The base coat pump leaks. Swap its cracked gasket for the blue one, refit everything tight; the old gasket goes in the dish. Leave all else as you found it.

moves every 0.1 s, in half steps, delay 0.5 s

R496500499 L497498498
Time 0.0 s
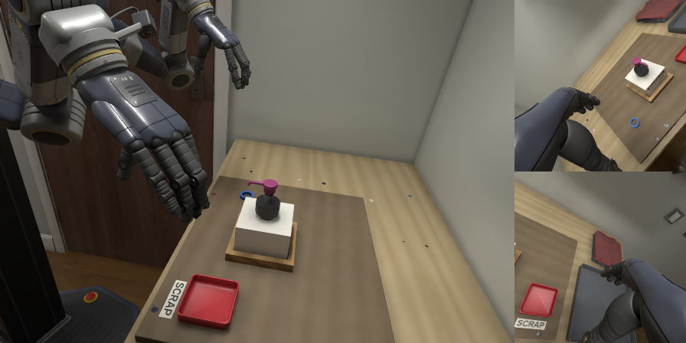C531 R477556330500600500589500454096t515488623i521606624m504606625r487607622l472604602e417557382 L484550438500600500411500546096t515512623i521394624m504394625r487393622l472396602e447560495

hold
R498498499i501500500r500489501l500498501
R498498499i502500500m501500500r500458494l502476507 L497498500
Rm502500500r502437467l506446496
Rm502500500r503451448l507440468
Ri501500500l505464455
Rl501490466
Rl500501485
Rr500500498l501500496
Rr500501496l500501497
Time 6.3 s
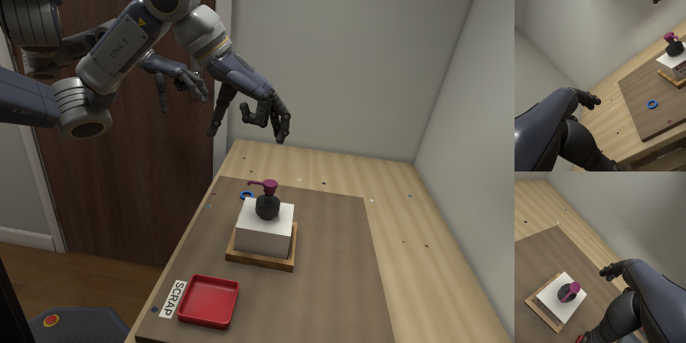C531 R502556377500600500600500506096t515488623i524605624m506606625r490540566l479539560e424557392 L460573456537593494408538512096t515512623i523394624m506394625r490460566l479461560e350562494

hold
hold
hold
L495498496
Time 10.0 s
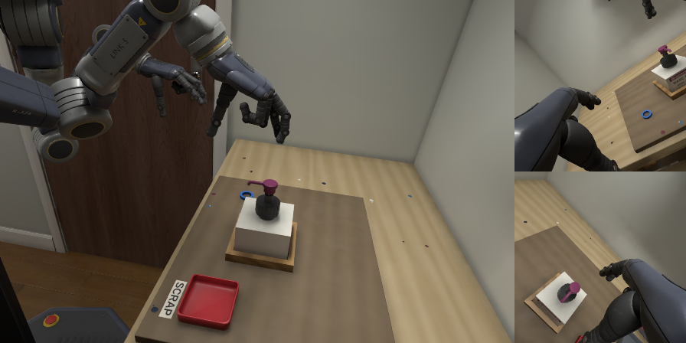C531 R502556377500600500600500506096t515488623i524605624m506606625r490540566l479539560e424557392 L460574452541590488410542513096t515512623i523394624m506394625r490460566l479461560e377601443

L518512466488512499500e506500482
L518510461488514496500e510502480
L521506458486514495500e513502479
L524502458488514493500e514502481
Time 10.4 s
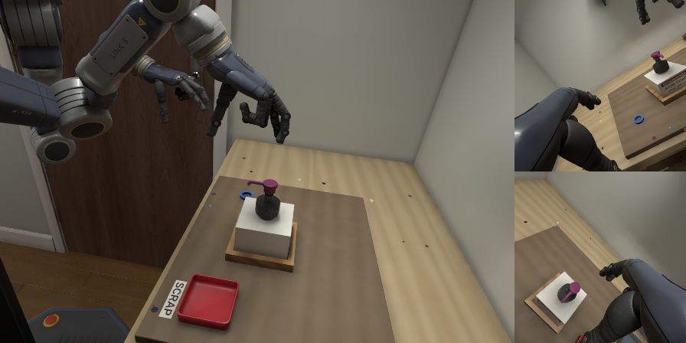C531 R502556377500600500600500506096t515488623i524605624m506606625r490540566l479539560e424557392 L462576448540590482411543515096t515512623i523394624m506394625r490460566l479461560e377601441

L526500455488514493500e519500481
L527496453489516492500e522500484
L530492453490516490500e525500486
L532490457490516490500e528500489
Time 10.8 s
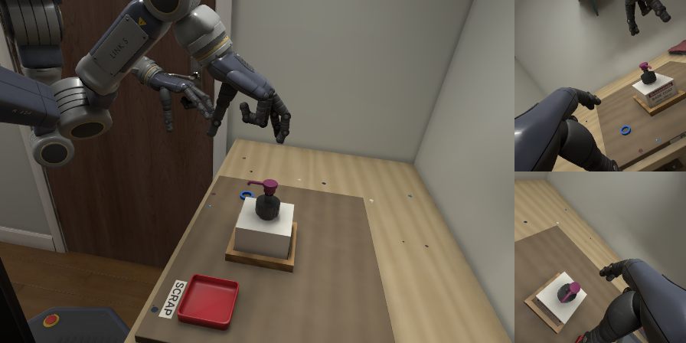C531 R502556377500600500600500506096t515488623i524605624m506606625r490540566l479539560e424557392 L466579441538588470413545520096t515512623i523394624m506394625r490460566l479461560e378601437

L533486452491516488500e529498491
L533484455494516488500e530498497
L530482455497516488500e532498501
L531482458497514488500e534498505
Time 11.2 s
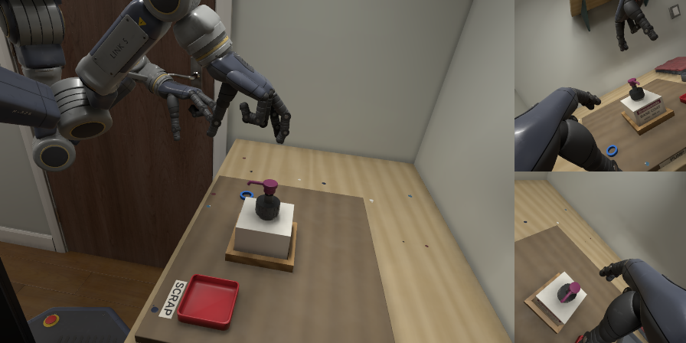C531 R502556377500600500600500506096t515488623i524605624m506606625r490540566l479539560e424557392 L472579429538582456418552526096t515512623i523394624m506394625r490460566l479461560e382601433

L530482460498516489500e534498508
L529484464501514488500e533496512
L528486469504514488500e531496518
L526490472506514489500e532496521
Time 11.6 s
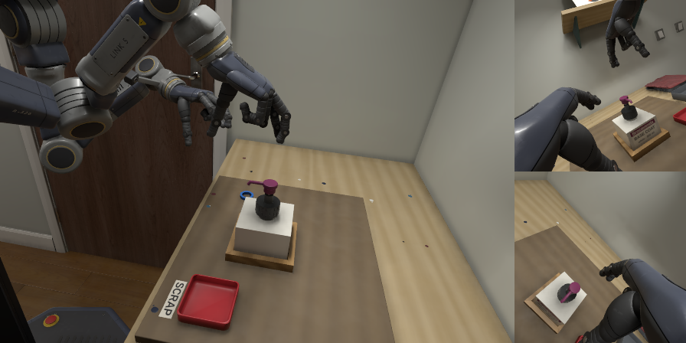C531 R502556377500600500600500506096t515488623i524605624m506606625r490540566l479539560e424557392 L480576419538575446426560532096t515512623i523394624m506394625r490460566l479461560e388601431

L523494475507512490500e528496523
L522500477506510492500e524494525
L520504483508510493500e521494528
L518508486509510494500e522494531
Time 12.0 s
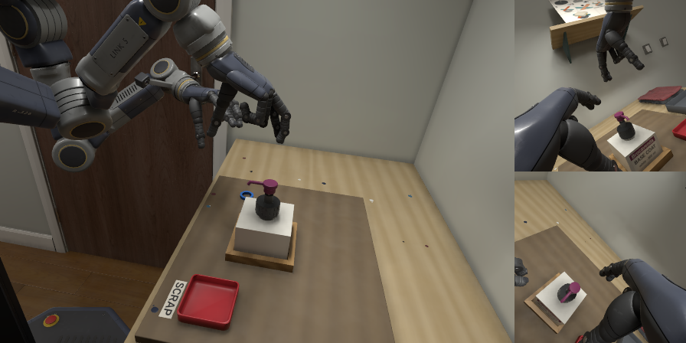C531 R502556377500600500600500506096t515488623i524605624m506606625r490540566l479539560e424557392 L488572411538572442436566539096t515512623i523394624m506394625r490460566l479461560e396600433

L516512489511508496500e519494531
L513516492512506497500e515492531
L511518496511506498500e513492529
L508520499510506500500e511492528
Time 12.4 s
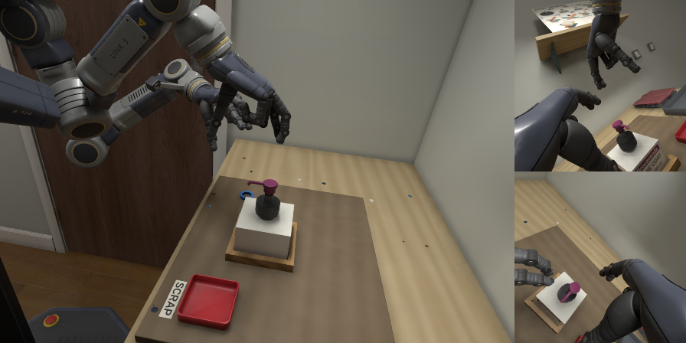C531 R502556377500600500600500506096t515488623i524605624m506606625r490540566l479539560e424557392 L494572405537572441445568548096t515512623i523394624m506394625r490460566l479461560e402599438

L507520500510504500500e508494526
L506520502510504500500e507494525
L503520502507504500500e505494521
L502518504506502502500e504494518
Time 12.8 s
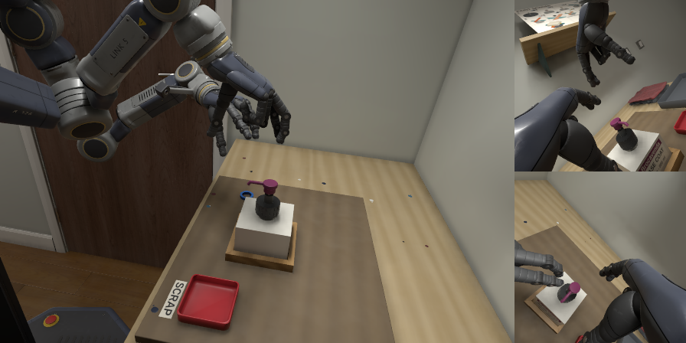C531 R502556377500600500600500506096t515488623i524605624m506606625r490540566l479539560e424557392 L497574403536575444450566556096t515512623i523394624m506394625r490460566l479461560e406598445

L500514503506502502500e504496515
L502510501e503496512
L500506500503500500500
hold
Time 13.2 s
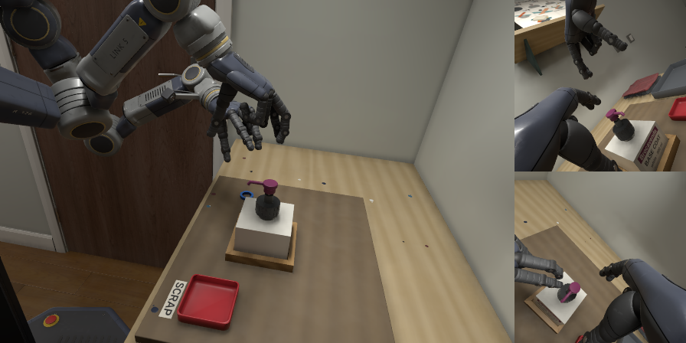C531 R502556377500600500600500506096t515488623i524605624m506606625r490540566l479539560e424557392 L500580404534579450453561564096t515512623i523394624m506394625r490460566l479461560e408596451

hold
L498498499
hold
hold
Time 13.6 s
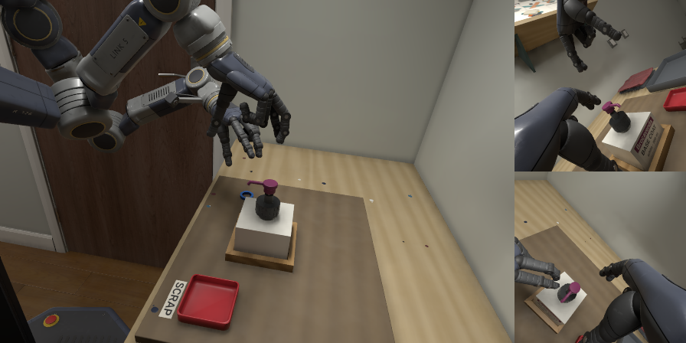C531 R502556377500600500600500506096t515488623i524605624m506606625r490540566l479539560e424557392 L500583405532582452453558567096t515512623i523394624m506394625r490460566l479461560e408595454

R498498499
R503492500501498498500
R510482503502496494500e513500492
R518470509502492487500e521502485
R525458513505488484500e527502483
R533448517504484481500e537498477
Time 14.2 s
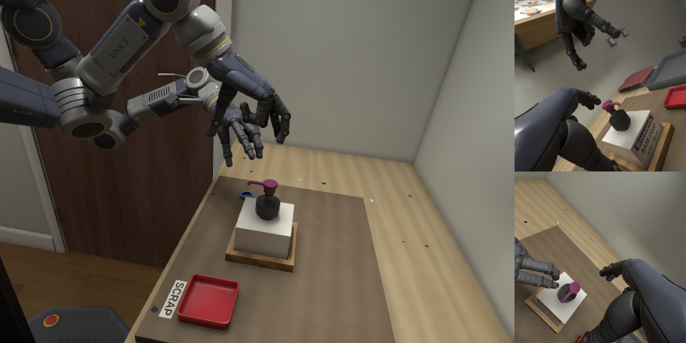C531 R502556377500600500600500506096t515488623i524605624m506606625r490540566l479539560e424557392 L501584405532582453453557567096t515512623i523394624m506394625r490460566l479461560e408595454

R535438521502480477500e543498469
R534432525502476474500e547500463
R531430528502474474500e550500455
R527432530500472473500e552498449
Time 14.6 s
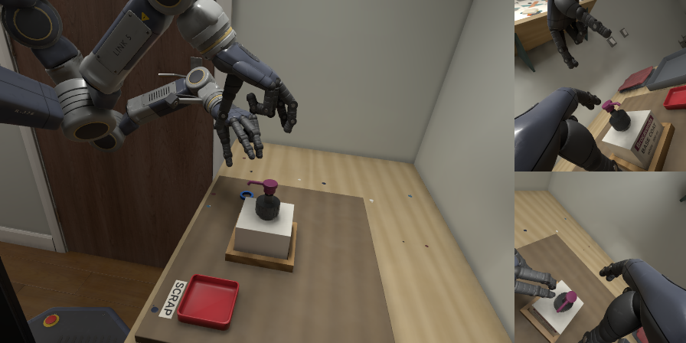C531 R506551378506600501599494510096t515488623i524605624m506606625r490540566l479539560e427557390 L501584405532582453453557567096t515512623i523394624m506394625r490460566l479461560e408595454

R523438532496468475500e553498442
R518450533493466480500e554496433
R513464532490464483500e552496426
R507484530488464489500e547498423
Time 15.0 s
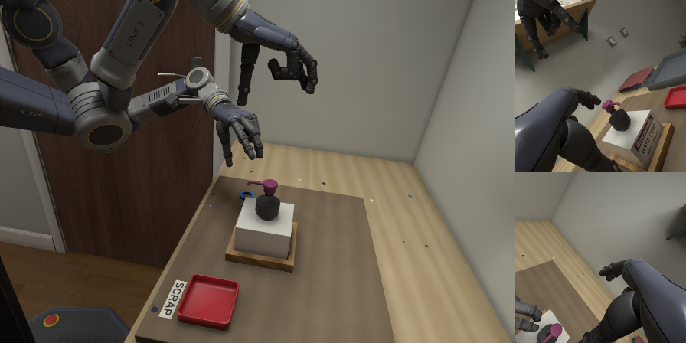C531 R515537384523597505594476526096t515488623i524605624m506606625r490540566l479539560e436557384 L501584405532582453453557567096t515512623i523394624m506394625r490460566l479461560e408595454

R502502524486466495500e543494418
R501520516486466499500e537496413
R498538506485468507500e530496413
R495552496486472512500e522494412
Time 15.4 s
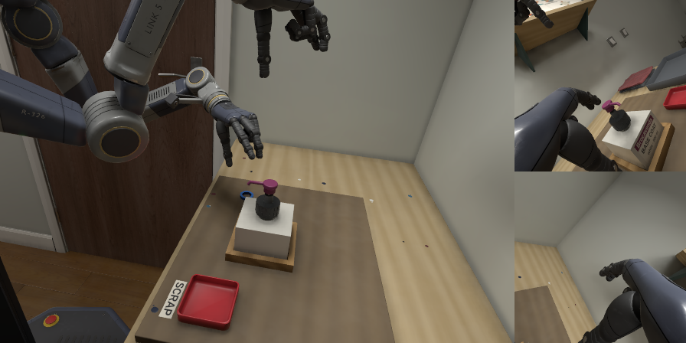C531 R520525392538592508579464549096t515488623i524605624m506606625r490540566l479539560e447556371 L501584405532582453453557567096t515512623i523394624m506394625r490460566l479461560e408595454

R495560486488476516500e517492413
R494566478489480522500e511492418
R491568471492484524500e506494425
R491564466495488524500e502492430
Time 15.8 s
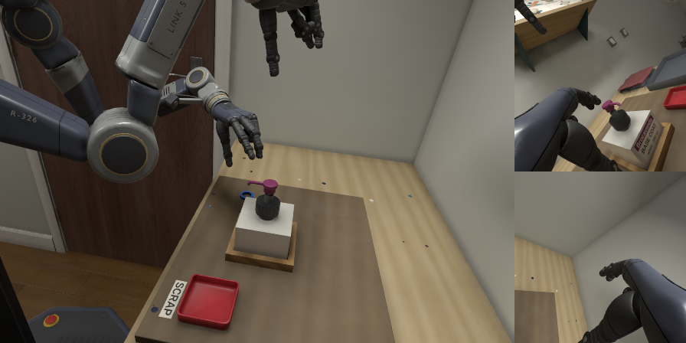C531 R522527397538592507562469572096t515488623i524605624m506606625r490540566l479539560e457554354 L501584405532582453453557567096t515512623i523394624m506394625r490460566l479461560e408595454

R490558463495492524500e499490437
R489550464496494522500e496492448
R489542467499496519500e496494458
R492532474499498514500e495496466
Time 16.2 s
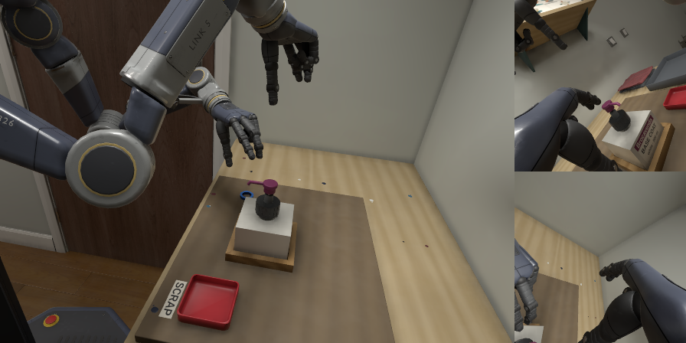C531 R521539394527596503553483583096t515488623i524605624m506606625r490540566l479539560e461553335 L501584405532582453453557567096t515512623i523394624m506394625r490460566l479461560e408595454

R493522480499500512500e497494478
R494514488500500507500e498496489
hold
hold
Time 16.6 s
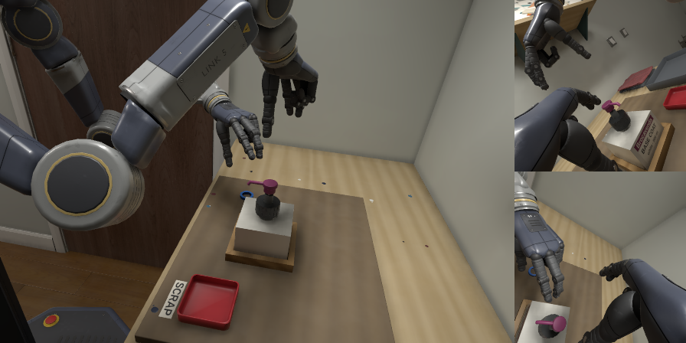C531 R518554386507600500549496587096t515488623i524605624m506606625r490540566l479539560e461551321 L501584405532582453453557567096t515512623i523394624m506394625r490460566l479461560e408595454

hold
hold
hold
R496496499
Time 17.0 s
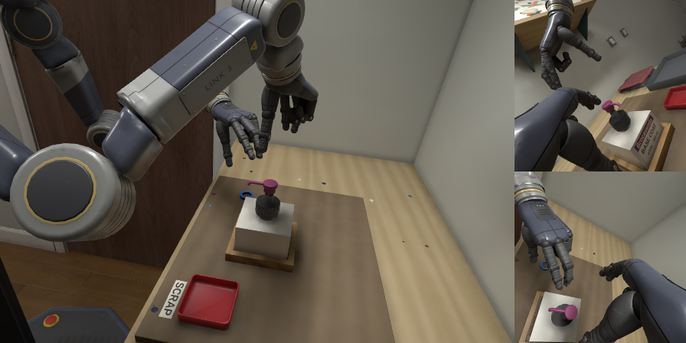C531 R517559382500600500548500587096t515488623i524605624m506606625r490540566l479539560e460550315 L501584405532582453453557567096t515512623i523394624m506394625r490460566l479461560e408595454

hold
R496498499
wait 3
R497506500e502506501 L497506500e503506502
R497520500e502520501 L497520500e503520502
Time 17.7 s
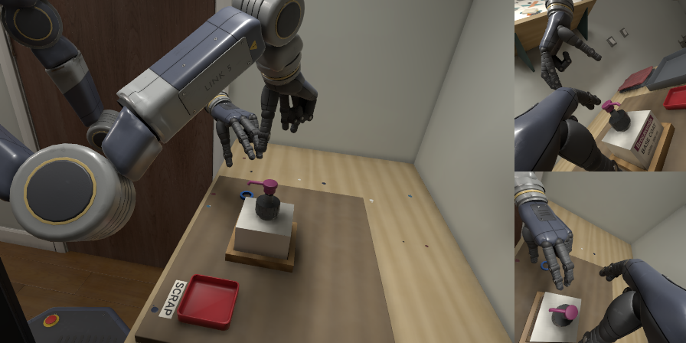C531 R516559382500600500548500587096t515488623i524605624m506606625r490540566l479539560e460550315 L501584405532582453453557567096t515512623i523394624m506394625r490460566l479461560e408595454

R498536499e502536501 L498536499e502534501
R498548499e499544502 L498548499e500542500
R498550499e499548502 L497552500e498544499
R497542500e500542503 L497544500e501542498
R497538500e502540501 L497538500e504540501
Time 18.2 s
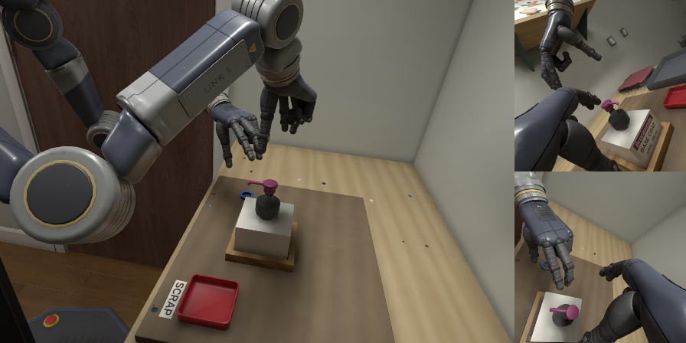C531 R516560382500600500548500588096t515488623i524605624m506606625r490540566l479539560e459551315 L500585405532582453453557567096t515512623i523394624m506394625r490460566l479461560e408596454

R497536500e502538501 L498536499e506540502
R497526500e503532502 L498528499e509536504
R498510499 Le508520503
hold
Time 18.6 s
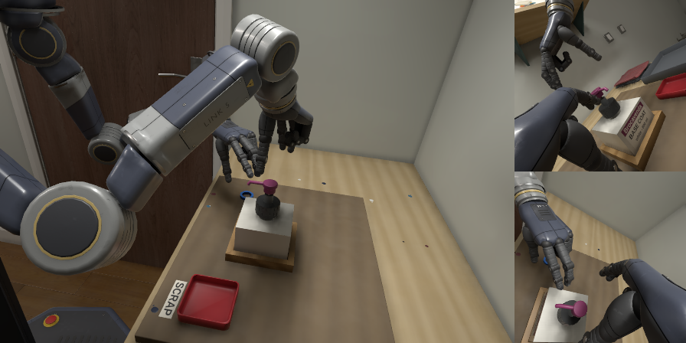C531 R516571382500600500548500587096t515488623i524605624m506606625r490540566l479539560e459561315 L501596405532582453453557567096t515512623i523394624m506394625r490460566l479461560e407605454

hold
hold
hold
R497516500t500504501i500493501m500496500 L504512491
